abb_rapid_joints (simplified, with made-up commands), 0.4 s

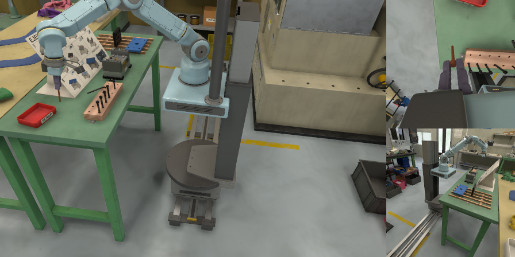R joints -34 46 22 67 -40 74 21, 522 461 1017, 11 7 -99, 26 -96 -4, 10. Torso joints 515. Base. Camera -99 1322 1597, 9 -77 -63, -99 -15 4
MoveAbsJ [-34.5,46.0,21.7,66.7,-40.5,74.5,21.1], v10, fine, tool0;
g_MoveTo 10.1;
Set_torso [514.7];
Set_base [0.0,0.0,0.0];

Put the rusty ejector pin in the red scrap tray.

MoveAbsJ [-27.4,53.7,26.0,58.6,-42.1,62.7,-0.3], v300, fine, tool0;
g_MoveTo 0.3;
